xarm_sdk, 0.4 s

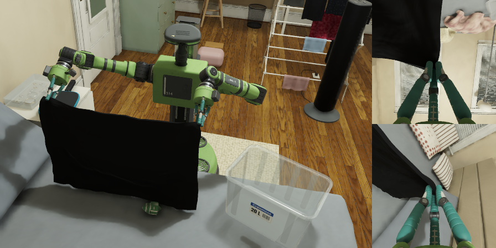R 624 -436 460, 89 0 -45, 45 0 89, 10. L 624 183 460, 89 0 -45, -23 86 -45, 8. Camera 1692 281 1222, -80 -11 -58, -18 98 6
right.set_servo_cartesian([624.2, -435.6, 460.1, 116.8, 0.0, 89.9])
right.set_gripper_position(82)
left.set_servo_cartesian([623.6, 183.4, 459.9, -135.1, 50.3, -127.7])
left.set_gripper_position(70)

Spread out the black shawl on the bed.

right.set_servo_cartesian([573.4, -437.1, 404.0, 127.9, 0.1, 89.9])
right.set_gripper_position(49)
left.set_servo_cartesian([572.9, 188.5, 404.6, -147.0, 42.8, -136.4])
left.set_gripper_position(45)
